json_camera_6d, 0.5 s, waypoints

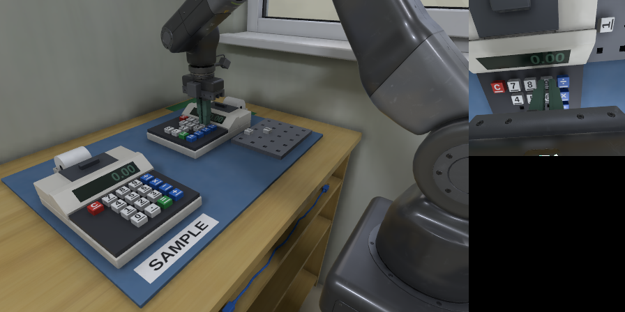R -85 -104 792, -1 87 50, 81 30 -51, 6. Base. Camera 377, 1 -86 -50
{"arm": {"position": [-0.085, -0.104, 0.792], "rotation": [0.591, -0.400, 0.700, 0.807, 0.302, -0.508], "gripper": 0.006}, "base": [0.000, 0.000, 0.000]}

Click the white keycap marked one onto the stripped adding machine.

{"arm": {"position": [-0.082, -0.126, 0.780], "rotation": [0.556, -0.413, 0.722, 0.831, 0.283, -0.478], "gripper": 0.008}, "base": [0.000, 0.000, 0.000]}
